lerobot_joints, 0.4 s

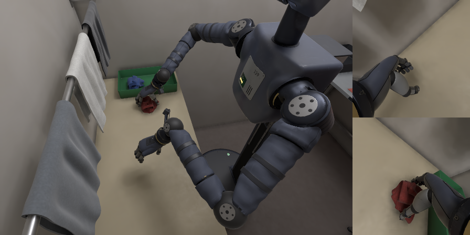R joints 51 62 -85 103 26 -46 70, 521 -307 832, 0 1 -100, 100 -5 0, 96, tips 15 -12 123, 20 102 125, 4 106 125, -12 107 121, -28 104 102. L joints 49 32 -70 110 22 -83 68, 519 80 914, 0 0 -100, -100 3 0, 52, tips 15 -13 124, 21 -80 125, 4 -80 125, -13 -81 122, -27 -83 109. Torso joints 766. Base. Camera 463 497 1636, -9 -64 -76, -99 14 0
{"right_j1.pos": 51.2, "right_j2.pos": 61.8, "right_j3.pos": -84.8, "right_j4.pos": 102.9, "right_j5.pos": 26.4, "right_j6.pos": -46.2, "right_j7.pos": 70.4, "right_grip.pos": 100, "right_thumb_x.pos": 14.7, "right_thumb_y.pos": -12.3, "right_thumb_z.pos": 122.9, "right_index_x.pos": 20.4, "right_index_y.pos": 101.7, "right_index_z.pos": 125.5, "right_middle_x.pos": 4.1, "right_middle_y.pos": 106.5, "right_middle_z.pos": 125.3, "right_ring_x.pos": -12.2, "right_ring_y.pos": 107.1, "right_ring_z.pos": 121.5, "right_little_x.pos": -28.0, "right_little_y.pos": 104.5, "right_little_z.pos": 102.1, "left_j1.pos": 48.9, "left_j2.pos": 32.1, "left_j3.pos": -70.2, "left_j4.pos": 110.2, "left_j5.pos": 22.3, "left_j6.pos": -82.6, "left_j7.pos": 68.1, "left_grip.pos": 54, "left_thumb_x.pos": 14.8, "left_thumb_y.pos": -13.1, "left_thumb_z.pos": 124.2, "left_index_x.pos": 21.0, "left_index_y.pos": -80.3, "left_index_z.pos": 125.4, "left_middle_x.pos": 3.8, "left_middle_y.pos": -80.2, "left_middle_z.pos": 125.0, "left_ring_x.pos": -12.7, "left_ring_y.pos": -81.0, "left_ring_z.pos": 121.7, "left_little_x.pos": -27.4, "left_little_y.pos": -83.2, "left_little_z.pos": 109.2, "t1.pos": 766.2, "forward.pos": 0.0, "left.pos": 0.0, "turn_left.pos": 0.0}

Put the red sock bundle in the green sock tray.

{"right_j1.pos": 51.4, "right_j2.pos": 61.1, "right_j3.pos": -86.5, "right_j4.pos": 101.5, "right_j5.pos": 25.0, "right_j6.pos": -45.0, "right_j7.pos": 71.9, "right_grip.pos": 100, "right_thumb_x.pos": 14.9, "right_thumb_y.pos": -12.5, "right_thumb_z.pos": 122.8, "right_index_x.pos": 20.6, "right_index_y.pos": 105.9, "right_index_z.pos": 123.8, "right_middle_x.pos": 4.2, "right_middle_y.pos": 106.7, "right_middle_z.pos": 125.2, "right_ring_x.pos": -12.1, "right_ring_y.pos": 106.3, "right_ring_z.pos": 121.6, "right_little_x.pos": -28.0, "right_little_y.pos": 104.0, "right_little_z.pos": 102.6, "left_j1.pos": 48.9, "left_j2.pos": 32.1, "left_j3.pos": -70.2, "left_j4.pos": 110.2, "left_j5.pos": 22.3, "left_j6.pos": -82.6, "left_j7.pos": 68.1, "left_grip.pos": 54, "left_thumb_x.pos": 14.9, "left_thumb_y.pos": -13.0, "left_thumb_z.pos": 124.3, "left_index_x.pos": 21.0, "left_index_y.pos": -79.9, "left_index_z.pos": 125.3, "left_middle_x.pos": 3.8, "left_middle_y.pos": -80.8, "left_middle_z.pos": 125.0, "left_ring_x.pos": -12.7, "left_ring_y.pos": -81.2, "left_ring_z.pos": 121.7, "left_little_x.pos": -27.4, "left_little_y.pos": -83.4, "left_little_z.pos": 109.1, "t1.pos": 766.2, "forward.pos": 0.0, "left.pos": 0.0, "turn_left.pos": 0.0}
